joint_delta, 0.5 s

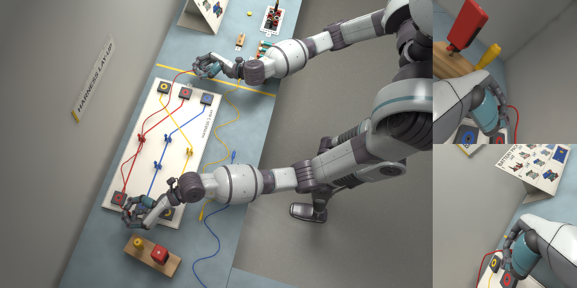R joints 32 27 -47 104 -28 -58 157, 746 -58 100, 79 55 -27, 51 -83 -21, 0, tips 23 48 133, 27 67 137, 9 56 79. L joints 31 4 25 86 -30 -37 117, 808 572 113, 97 5 -26, 10 -98 19, 0, tips 23 -47 133, 28 -66 137, 9 -55 87. Torso joints 545. Base. Camera 453 852 1495, 8 -41 -91, -96 -27 4

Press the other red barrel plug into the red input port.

R482441543471483522451500t503510495i502489493m500500500 L510523453466462490576500t502495498i501505497m500500500 B500500500
